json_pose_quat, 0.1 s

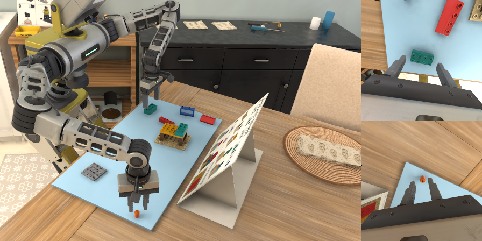R 511 -395 60, 0 0 -100, -82 -57 0, 32. L 300 150 61, 0 0 -100, -14 -99 0, 79. Base. Camera 796 -969 835, -24 78 -58, 93 35 8
{"right": {"position": [0.511, -0.395, 0.060], "rotation": [0.001, 0.886, -0.464, -0.002], "gripper": 0.032}, "left": {"position": [0.300, 0.150, 0.061], "rotation": [0.001, -0.997, 0.071, 0.000], "gripper": 0.079}, "base": [0.000, 0.000, 0.000]}

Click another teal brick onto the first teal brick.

{"right": {"gripper": 0.033}, "left": {"position": [0.299, 0.151, 0.047], "rotation": [0.001, -0.997, 0.075, 0.000]}}
